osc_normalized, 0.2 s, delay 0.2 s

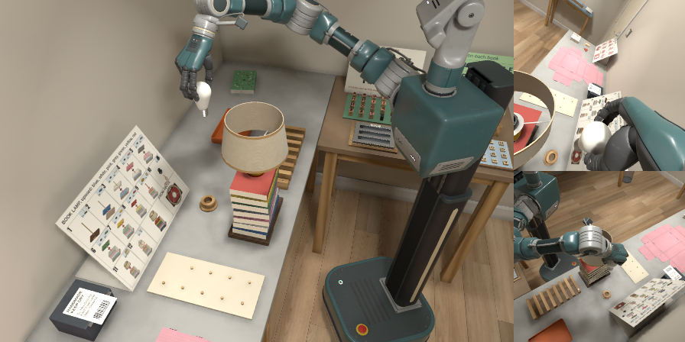R 619 -217 463, -1 1 -100, 71 70 0, 48, tips 15 15 124, 24 78 125, 6 79 125, -10 43 56, -22 41 51. Base. Camera 690 728 1054, -16 -70 -69, -97 24 -1

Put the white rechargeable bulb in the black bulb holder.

[-0.167, 0.136, 0.184, 0.003, -0.004, -0.200, 0.30, 0.000, 0.000, 0.000, 0.000, 0.000, 0.000, 0.000, 0.000, 0.000, 0.000, 0.000, 0.000, 0.000, 0.000, 0.000, 0.000, 0.000, 0.000]
